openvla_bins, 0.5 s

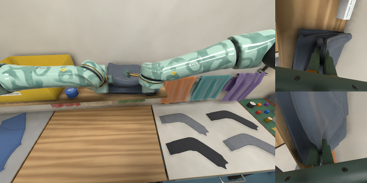R 37 -52 537, -4 -1 100, -2 -100 -1, 7. L -148 -51 536, -2 -2 100, -2 -100 -2, 8. Base. Head 0 42. Camera 831, 0 -74 -67

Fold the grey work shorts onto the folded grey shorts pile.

129 133 127 128 129 127 10 129 133 126 128 128 128 13 128 128 128 128 128
